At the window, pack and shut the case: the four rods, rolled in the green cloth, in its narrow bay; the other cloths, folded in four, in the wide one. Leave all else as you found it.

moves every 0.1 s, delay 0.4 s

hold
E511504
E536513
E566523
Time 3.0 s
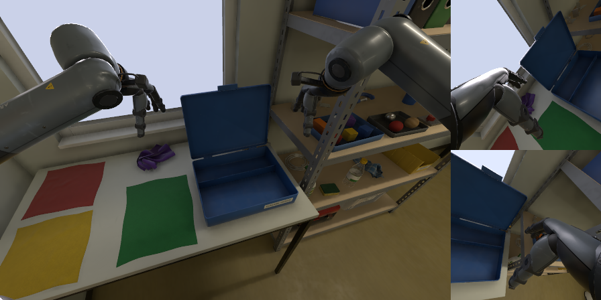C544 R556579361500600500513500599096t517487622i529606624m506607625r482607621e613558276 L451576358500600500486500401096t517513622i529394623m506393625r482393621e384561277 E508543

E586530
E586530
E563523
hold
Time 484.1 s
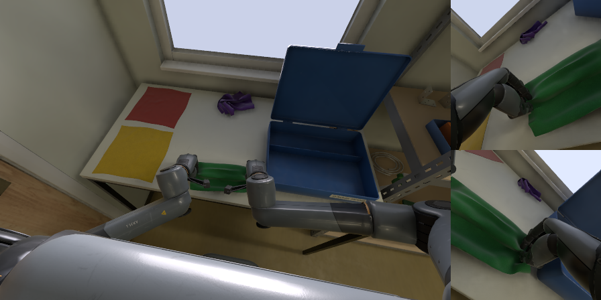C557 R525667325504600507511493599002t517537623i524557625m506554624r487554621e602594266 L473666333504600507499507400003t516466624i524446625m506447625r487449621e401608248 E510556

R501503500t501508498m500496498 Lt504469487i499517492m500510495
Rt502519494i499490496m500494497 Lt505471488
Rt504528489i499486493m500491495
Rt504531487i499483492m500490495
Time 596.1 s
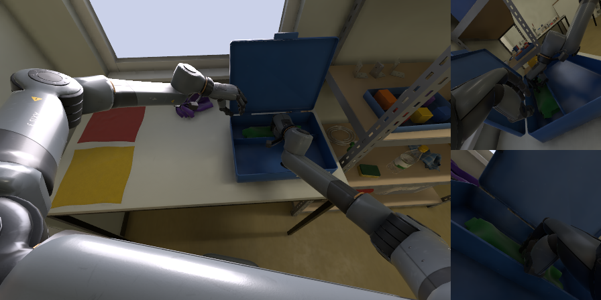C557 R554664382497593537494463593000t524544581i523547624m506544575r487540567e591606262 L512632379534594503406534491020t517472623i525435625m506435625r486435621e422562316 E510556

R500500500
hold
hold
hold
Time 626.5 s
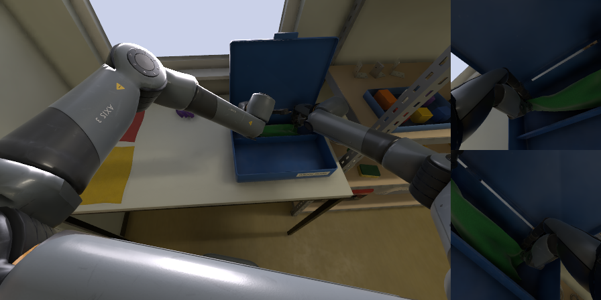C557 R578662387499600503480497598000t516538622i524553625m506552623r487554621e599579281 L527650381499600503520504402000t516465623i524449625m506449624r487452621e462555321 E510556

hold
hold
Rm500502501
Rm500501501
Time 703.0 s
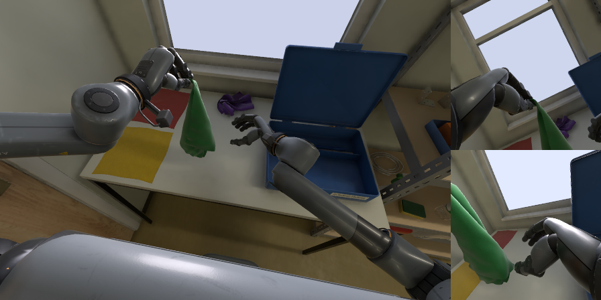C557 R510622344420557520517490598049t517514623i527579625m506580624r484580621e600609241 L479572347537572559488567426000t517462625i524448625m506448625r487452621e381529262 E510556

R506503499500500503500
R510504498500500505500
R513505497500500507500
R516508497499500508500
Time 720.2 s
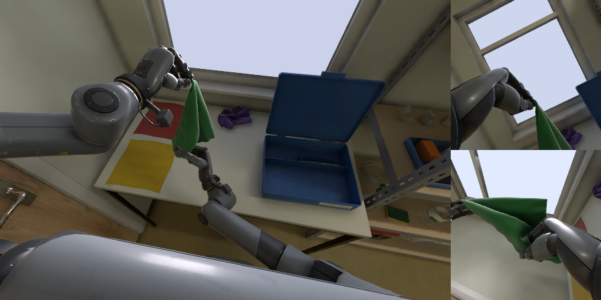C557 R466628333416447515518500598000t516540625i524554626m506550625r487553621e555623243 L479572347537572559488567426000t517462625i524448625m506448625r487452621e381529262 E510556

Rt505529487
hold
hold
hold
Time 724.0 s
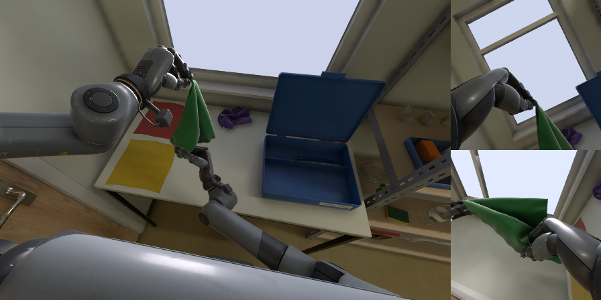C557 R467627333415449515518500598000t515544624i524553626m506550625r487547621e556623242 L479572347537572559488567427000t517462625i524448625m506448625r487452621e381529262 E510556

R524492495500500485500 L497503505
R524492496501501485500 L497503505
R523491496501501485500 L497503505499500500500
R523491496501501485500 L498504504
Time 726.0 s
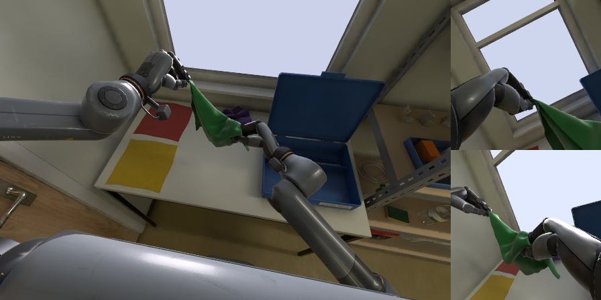C557 R509611334417546530517469594000t515545624i524554626m506550625r487547621e588618220 L475580357536574557486564425000t517462625i524448625m506448625r487452621e385525268 E510556

R512487508503505486500 L500505504499500501500e506493506
R511486509504506486500 L500505504e508492507
R511486510504507486500 L501505504
R510487510504507486500 L501505503
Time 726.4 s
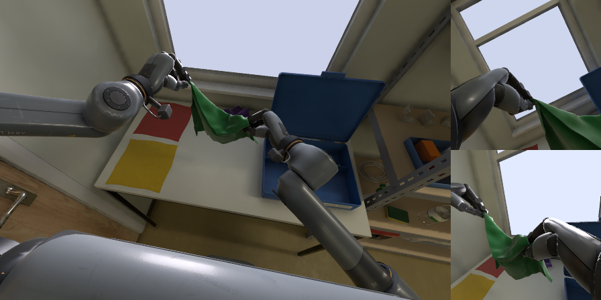C557 R515606337430561538517462591000t515545624i524554626m506550625r487547621e591617225 L475582359536575556486564424000t517462625i524448625m506448625r487452621e387524270 E510556

R509486510504507487500 L500505503
R508486511504507487500 L500505504499500500500
R508486511505507487500 L500505504
R508487511505507487500 L501505503
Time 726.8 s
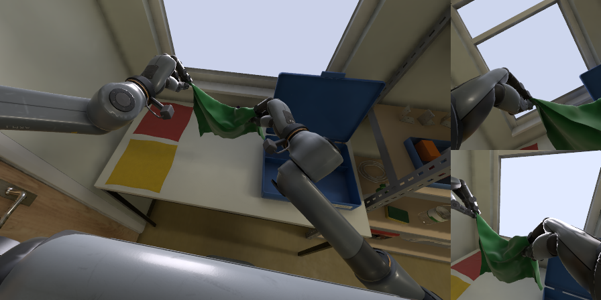C557 R521601341448571547516454587000t515545624i524554626m506551625r487547621e591616231 L475585360536575555486563424000t517462625i524448625m506448625r487452621e389521273 E510556

R507488511504507489500 L501505503
R506489510504507491500 L500504503
R504492507503505493500 L500503502
R502494505502503495500 L500502501
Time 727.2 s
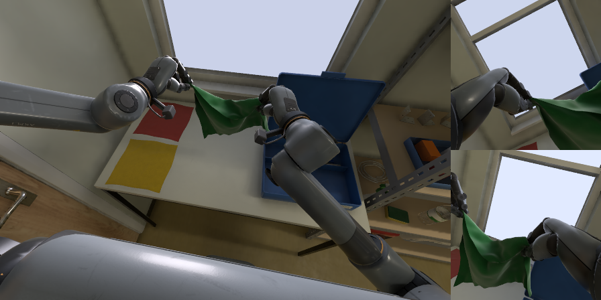C557 R526595346468576557515445582000t515545624i524554626m506551625r487547621e590615239 L475587362536576554486562423000t517462625i524448625m506448625r487452621e391520275 E510556

R501497502501502497500
hold
R500500500
R500500500
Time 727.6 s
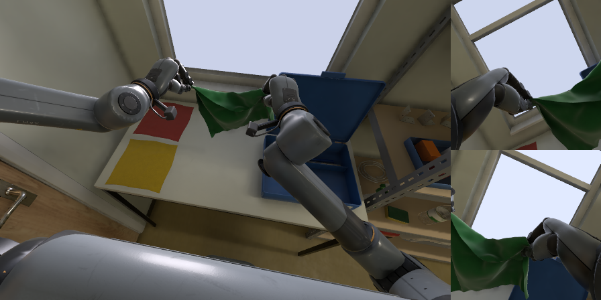C557 R528591350483576563514439578000t515545624i524554626m506551625r487547621e588615245 L476589363536576554486562423000t517462625i524448625m506448625r487452621e393519277 E510556

hold
hold
hold
hold
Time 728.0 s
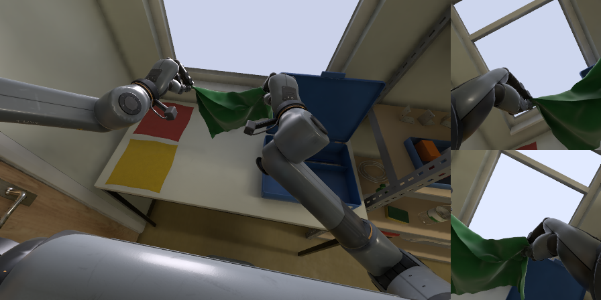C557 R529590351485576563514438577000t515545624i524554626m506551625r487547621e588614247 L476589363536576555486562423000t517462625i524448625m506448625r487452621e393519278 E510556

hold
hold
hold
hold
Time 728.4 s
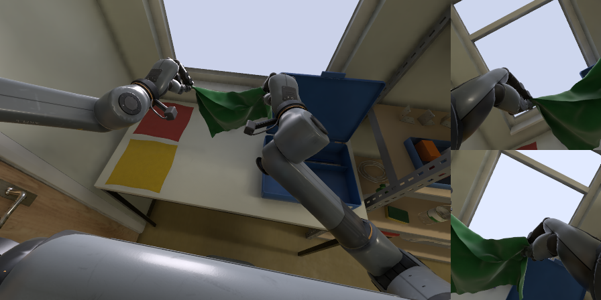C557 R529590351485576563514438577000t515545624i524554626m506551625r487547621e588615247 L476589363536576554486562423000t517462625i524448625m506448625r487452621e393519278 E510556

hold
hold
hold
hold
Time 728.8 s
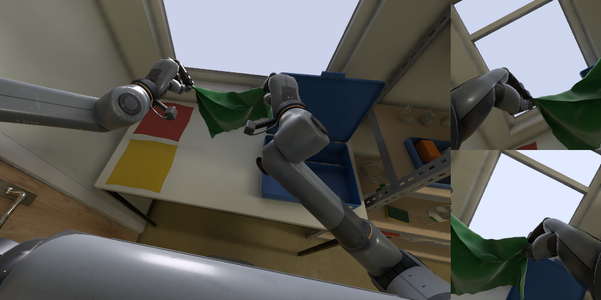C557 R529590351485576563514438577000t515545624i524554626m506551625r487547621e588615247 L476589363536576555486562423000t517462625i524448625m506448625r487452621e393519278 E510556

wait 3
R500504500e503502501 L500504500e500504500
R500511500e503509501 L500511500e500511500
R500519500e501517500 L500519500e501517501
R500525500e500522497 L500525500e502520502
R500526500e500522497 L500526500e502521503
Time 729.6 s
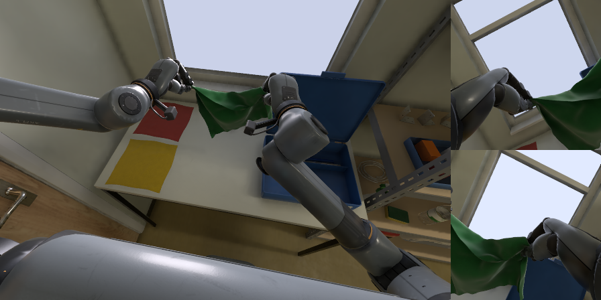C557 R529590351485576563514438577000t515545624i524554626m506551625r487547621e588615247 L476589363536576555486562423000t517462625i524448625m506448625r487452621e393519278 E510556

R500522500e500521499 L501522500e501521501
R500520500e500521500 L501520500e500521500
R500520500e500521500 L500520499e500521499
R500520500e500520500 L500520500e499520499
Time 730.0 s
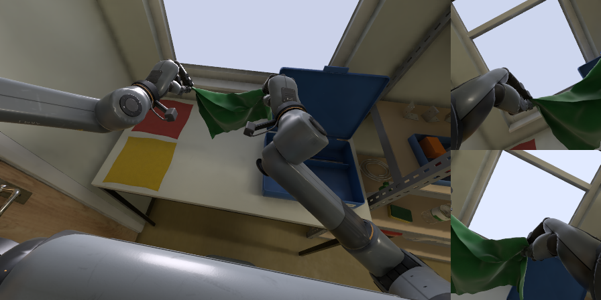C557 R529592351485576563514438578000t515545624i524554626m506551625r487547621e589614247 L475590363536576555486562423000t517462625i524448625m506448625r487452621e394519279 E510556

R500518500e500520501 L500519500e499520499
R500517500e500520502 L500518500e498520498
R500513500e500518504 L500513500e497519495
Re501510503 Le497511496
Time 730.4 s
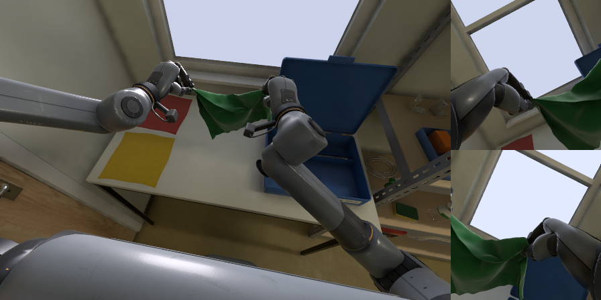C557 R529592351485576563514438577000t515545624i524554626m506551625r487547621e589614246 L476591363536576555486562423000t517462625i524448625m506448625r487452621e394519279 E510556

hold
hold
hold
hold
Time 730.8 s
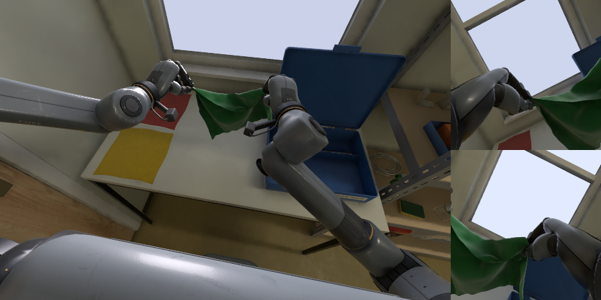C557 R529591351485576563514438577000t515545624i524554626m506551625r487547621e589614247 L476589363536576554486562423000t517462625i524448625m506448625r487452621e393519278 E510556

hold
hold
hold
hold
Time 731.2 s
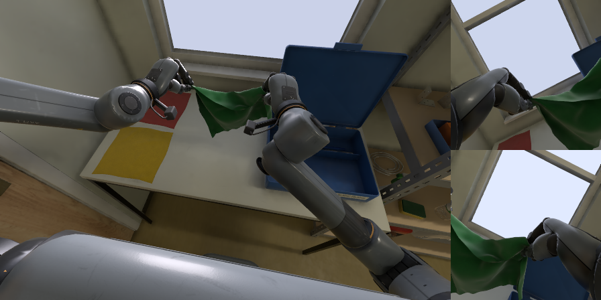C557 R529590351485576563514438577000t515545624i524554626m506551625r487547621e589614248 L476589363536576555486562423000t517462625i524448625m506448625r487452621e393519278 E510556

hold
hold
hold
hold
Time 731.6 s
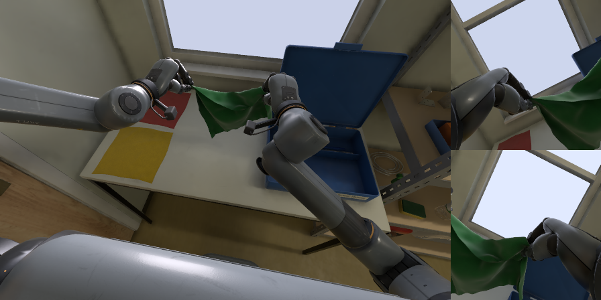C557 R529590351485576563514438577000t515545624i524554626m506551625r487547621e589614247 L476589363536576554486562423000t517462625i524448625m506448625r487452621e393519278 E510556

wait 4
Le497505499
Le494509498
Le493510497
hold
hold
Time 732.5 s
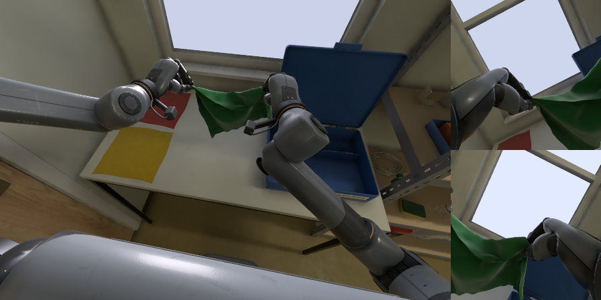C557 R529590351485576563514438577000t515545624i524554626m506551625r487547621e589614247 L476589363536576554486562423000t517462625i524448625m506448625r487452621e393519278 E510556

hold
hold
hold
hold
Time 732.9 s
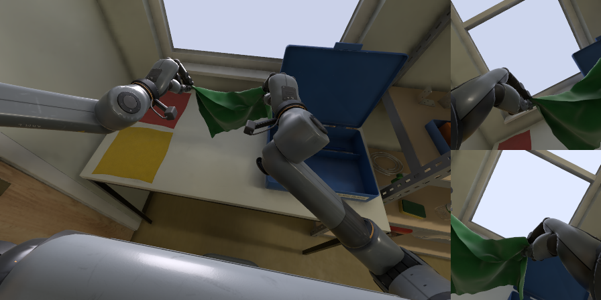C557 R529590351485576563514438577000t515545624i524554626m506551625r487547621e589614248 L476589363536576554486562423000t517462625i524448625m506448625r487452621e391523277 E510556

R500501499 L500501499
Re500497496 Le500499502
Re500493494 Le502494504
Re501490492 Le504489507
R501501500e501488491 Le506486509
Re500485490 Le509482512
Re500484489 Le512478514
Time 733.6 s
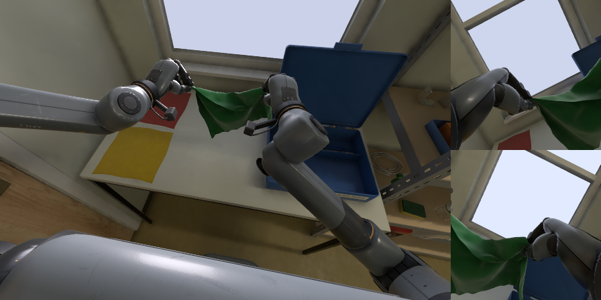C557 R529591351485576563514438577000t515545624i524554626m506551625r487547621e589614247 L476589363536576554486562423000t517462625i524448625m506448625r487452621e391523277 E510556

R500501500e500483489 L500501500499500500500e514477515
Re499483490 Le515477516
Re499484491 Le516479515
R500500500e499486492 L500500500e515481514
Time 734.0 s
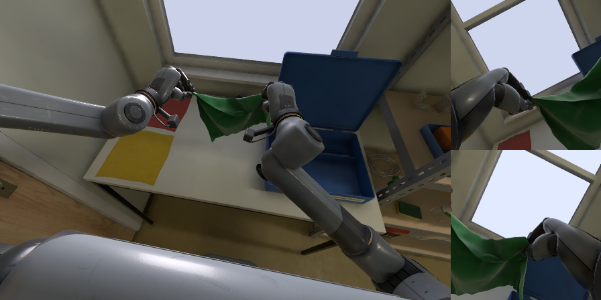C557 R529597351485576563514438577000t515545624i524554626m506551625r487547621e589615243 L476596363536576555486562423000t517462625i524448625m506448625r487452621e393523281 E510556

Re499488494 L500499500e513484511
Re499491496 Le510489508
R500499500
hold
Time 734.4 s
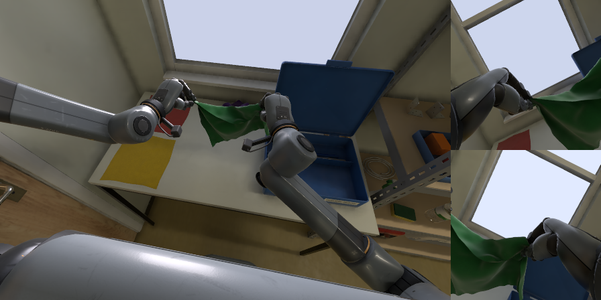C557 R529606351485576563514438577000t515545624i524554626m506551625r487547621e588616239 L476604363536576554486562422000t517462625i524448625m506448625r487452621e400522288 E510556

hold
hold
hold
R500503502499498500500
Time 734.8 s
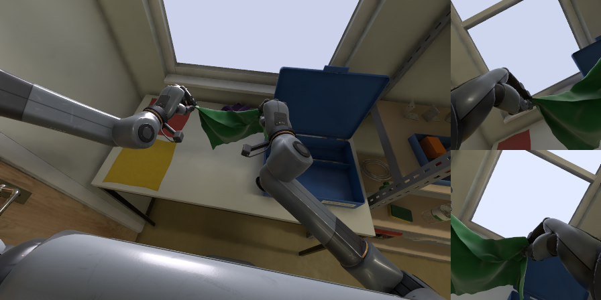C557 R529610351485576563514438577000t515545624i524554626m506551625r487547621e588617237 L476608363536576554486561422000t517462625i524448625m506448625r487452621e404521291 E510556

R499507504499495499500
R498511508499492498500
R496515511498490499500
R495519513497489499500
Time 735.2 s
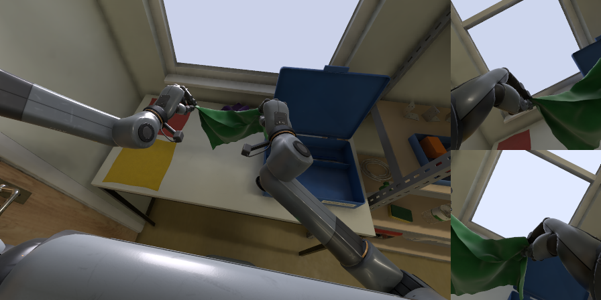C557 R529610351485576563514438577000t515545624i524554626m506551625r487547621e588617237 L476608363536576554486561422000t517462625i524448625m506448625r487452621e404521291 E510556

R494521514497487498500
R492520514498486498500
R491521514498486498500
R490521513498487498500
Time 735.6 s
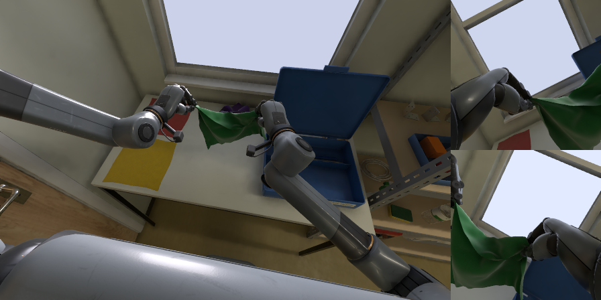C557 R527616355479578559503441580000t515545624i524554626m506551625r487547621e592615239 L476608363536576554486561422000t517462625i524448625m506448625r487452621e404521291 E510556

R488521512498487498500
R487520510498487498500
R486520509499488498500
R484520509499488498500
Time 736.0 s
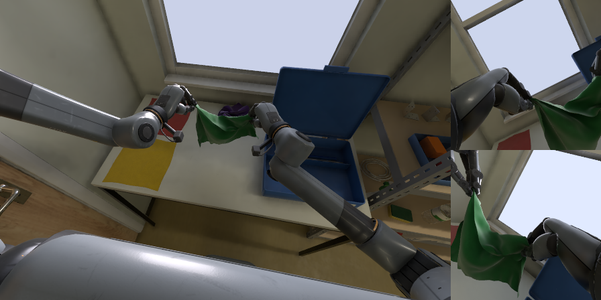C557 R523625361471581551485444581000t515545624i524553626m506551625r487547621e596610246 L476608363536576554486561422000t517462625i524448625m506448625r487452621e404521291 E510556

R482519508499488498500
R482518507500489498500
R481518507500490498500
R480517507499490498500
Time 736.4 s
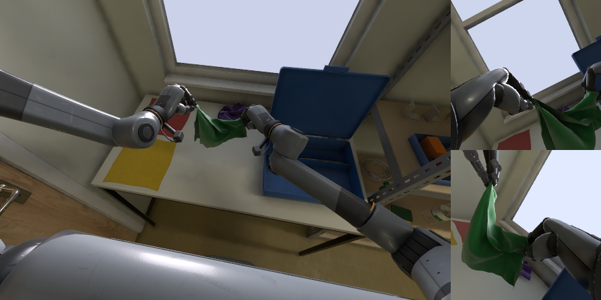C557 R518633364465583544470446579000t515545624i524553626m506551625r487547621e598605255 L476608363536576554486561422000t517462625i524448625m506448625r487452621e404521291 E510556

R479515507499491498500
R479515507500491498500
R478515506500491499500
R478514506500492499500
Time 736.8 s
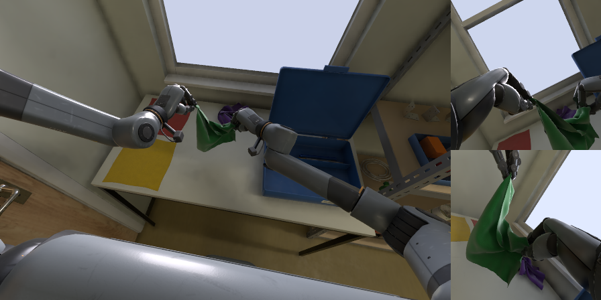C557 R509643368460584536454448572000t515546624i524553626m506551625r487547621e595602264 L476608363536576554486561422000t517462625i524448625m506448625r487452621e404521291 E510556

R477513506500493498500
R476512506500493498500
R476512505500493499500
R479510504501495499500
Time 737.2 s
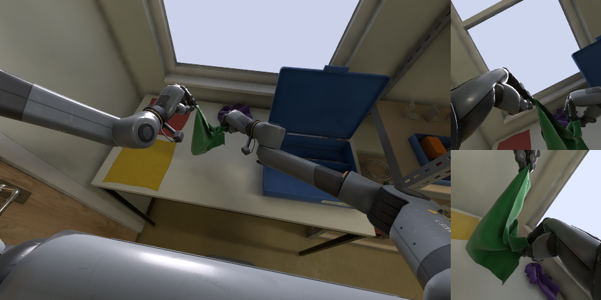C557 R499650371458585530444449565000t515546624i524553626m506551625r487547621e588598274 L476608363536576554486561422000t517462625i524448625m506448625r487452621e404521291 E510556

R481508503501496499500
R486505502501497500500
R491504502501498500500
R495502501
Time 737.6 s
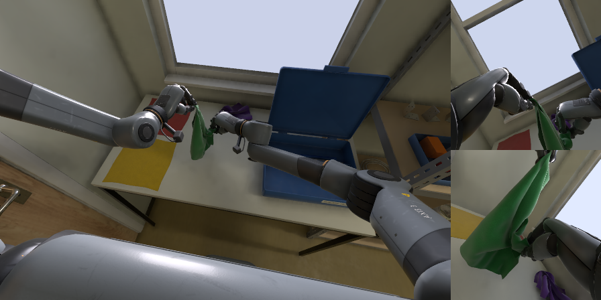C557 R489655373457586526436450559000t515546624i524552626m506551625r487547621e578595282 L476608363536576554486561422000t517462625i524448625m506448625r487452621e404521291 E510556

hold
hold
hold
hold
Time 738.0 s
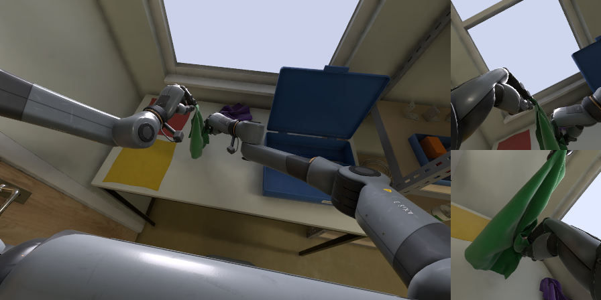C557 R484658374456586525434450556000t514546624i524552625m506551625r487547621e570595284 L476608363536576554486561422000t517462625i524448625m506448625r487452621e404521291 E510556

hold
hold
L497499500
L491498501500499500500
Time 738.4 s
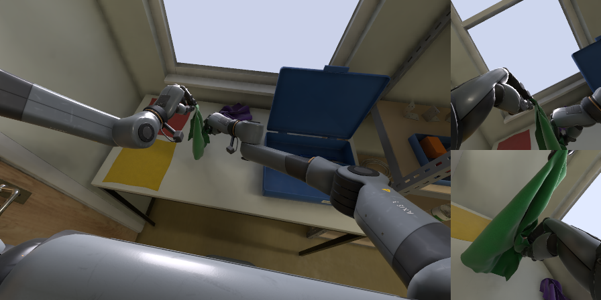C557 R483658374456586526434450556000t514546624i524552625m506551625r487547621e570595285 L476608363536576554486561422000t517462625i524448625m506448625r487452621e404521291 E510556

L483497502500497500500
L475496501500496500500e487499487
L468496500500495500500e484499483
L463496500500494499500
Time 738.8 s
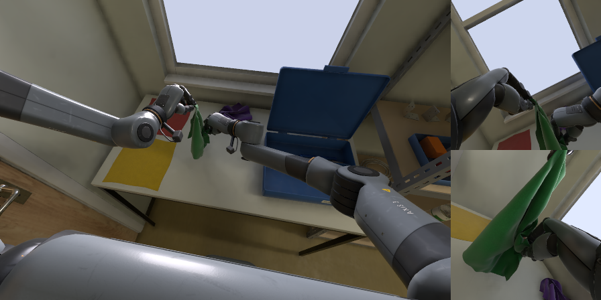C557 R483658374456586526434450556000t514546624i524552625m506551625r487547621e570595284 L475608363536576554486561422000t517462625i524448625m506448625r487452621e403521291 E510556

L459497498500493499500
L457498494500492500500
L456500490500491500500e474513464
L459503487500491499500e475517462
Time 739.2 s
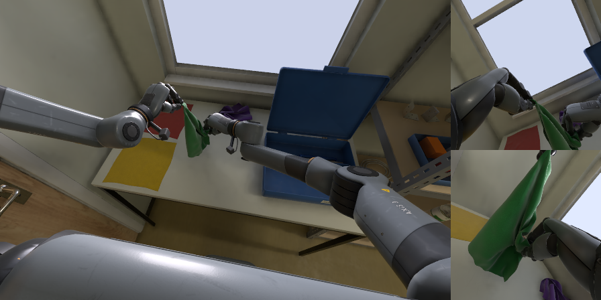C557 R483658374456586526434450556000t514546624i524552625m506551625r487547621e569595284 L463607364532576556491561422000t517462625i524448625m506448625r487452621e398521285 E510556

R502501500500500499500 L465506485501492499500
L473508484500494500500t504470487e478532459
L481509484500495500500e480538457
L487513480501495500500e485543458
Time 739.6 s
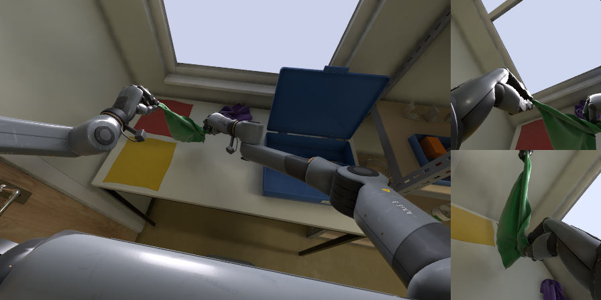C557 R483657374456586525434449556000t514545624i524553626m506551625r487547621e570595284 L444607361525576560501561421000t517463625i524448625m506449625r487452621e387525271 E510556

L496521472501495499500e490547459
Re500501500 L509525470500496499500e496550464
L525521473500499499500e501551470
L538517478500502500500e506551479
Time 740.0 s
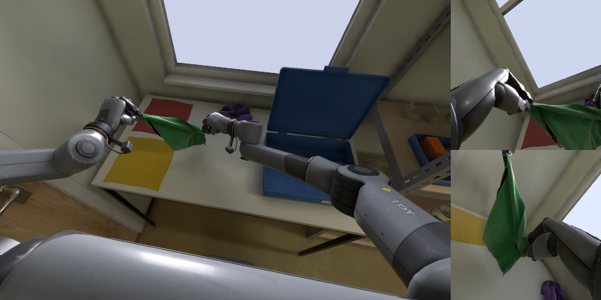C557 R483657374456586525434450555000t514545624i524553626m506551625r487547621e570595285 L434611354521576562509562422000t514459624i523458622m506448626r487452621e377537255 E510556

L548511481500505500500e510549486
L554505484500507499500e514548492
R500500500 L557498485499507499500e515544497
L555492486499508499500t508476489e516537502
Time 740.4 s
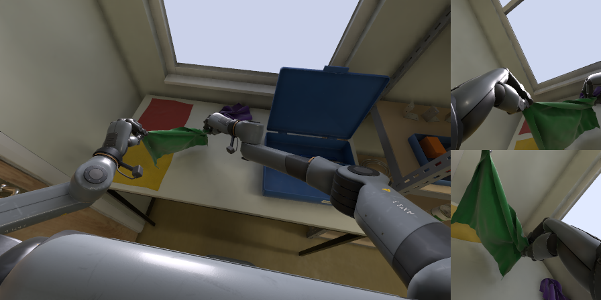C557 R484658374456586525434450556000t515545624i524553626m506551625r487547621e570595285 L440620343519575563513562423000t512457623i523458622m506445627r487452621e375559240 E510556

L547489489500507500500e514530505
L537489492500506500500e512524506
L528491494499505499500m500514493e510517505
L518493496500503499500
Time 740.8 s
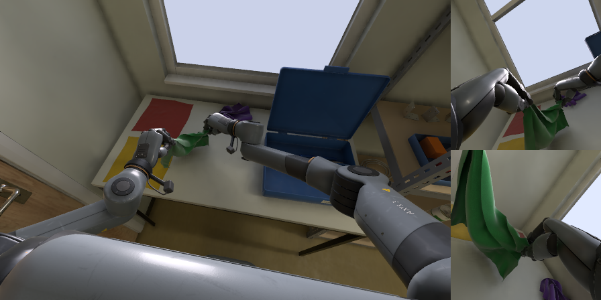C557 R484658374457586525433450556000t515545624i524553626m506551625r487547621e570595285 L463621336525575561507562422000t512456623i523458622m506444627r487452621e381580236 E510556

L509496497
L502499498500501500500
hold
hold
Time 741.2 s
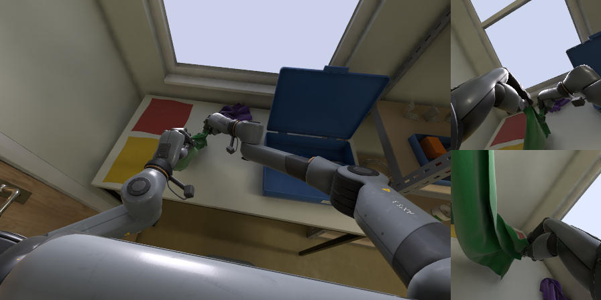C557 R483658374457586525433450556000t515545624i524553626m506551625r487547621e570595285 L478617332531575559501561421000t512455622i523458622m506444627r487452621e386591238 E510556

hold
hold
hold
hold
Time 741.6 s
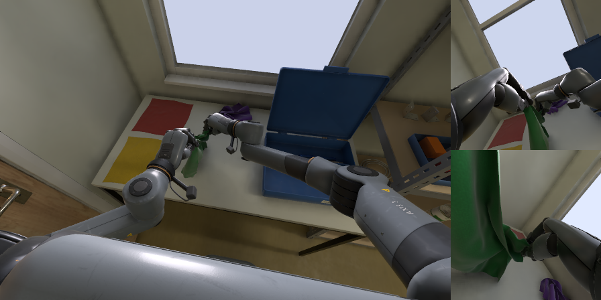C557 R483658374457586525433450556000t515545624i524553626m506551625r487547621e569595285 L479617332531575558499562421000t512455622i523458622m506444627r487452621e387592239 E510556

L500500500
hold
hold
hold
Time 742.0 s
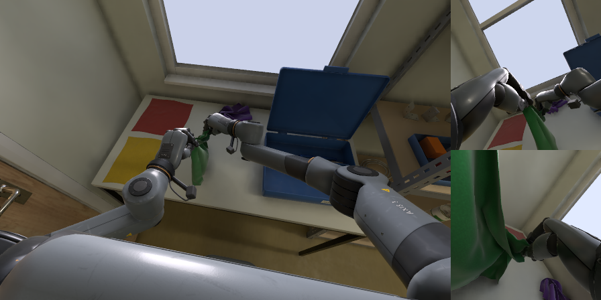C557 R483658374457586525433450556000t515545624i524553626m506551625r487547621e569595284 L479617332531575558500562421000t512455622i523458622m506444627r487452621e387592238 E510556

hold
hold
hold
hold
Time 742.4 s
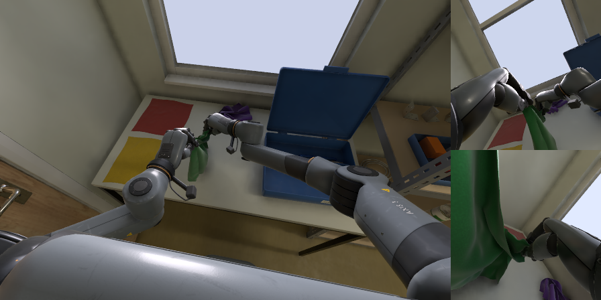C557 R483658374457586525433450556000t515545624i524553626m506551625r487547621e569595285 L479617332531575558499562421000t512455622i523458622m506444627r487452621e387592239 E510556

hold
hold
hold
hold
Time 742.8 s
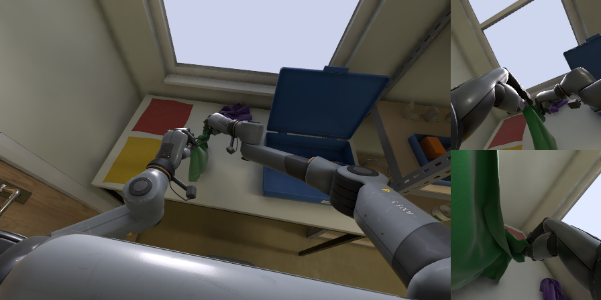C557 R483658374457586525433450556000t515545624i524553626m506551625r487547621e569595285 L479617332531575558500562421000t512455622i523458622m506444627r487452621e387592239 E510556

hold
hold
hold
hold
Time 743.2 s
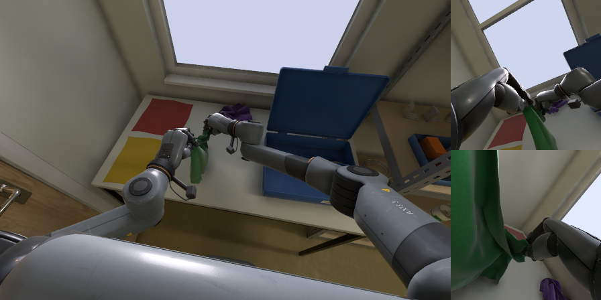C557 R483658374457586525433450556000t515545624i524553626m506551625r487547621e569595285 L479617332531575558500562421000t512455622i523458622m506444627r487452621e387592239 E510556

hold
hold
hold
hold
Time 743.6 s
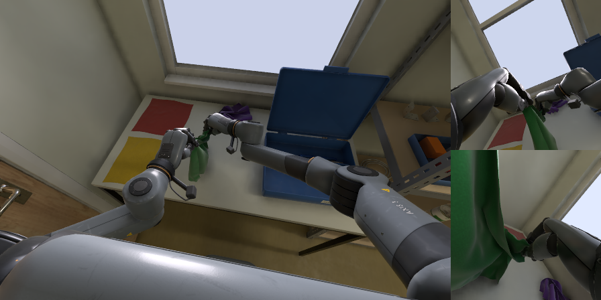C557 R483658374457586525433450556000t515545624i524553626m506551625r487547621e569595285 L479617332531575558500562421000t512455622i523458622m506444627r487452621e387592239 E510556

hold
hold
hold
hold
